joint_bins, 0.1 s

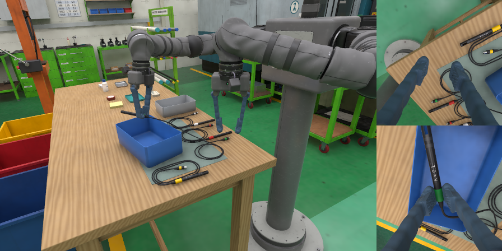R joints 87 14 -74 48 -140 111 55, 728 -129 154, 13 7 -99, -84 -52 -15, 11. L joints 85 36 -74 93 -140 131 56, 559 179 177, 0 0 -100, 74 -67 0, 36. Camera 956 670 487, -42 -80 -43, -87 49 -5

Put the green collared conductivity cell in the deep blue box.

125 128 128 129 128 126 129 0 128 128 128 128 128 128 128 74
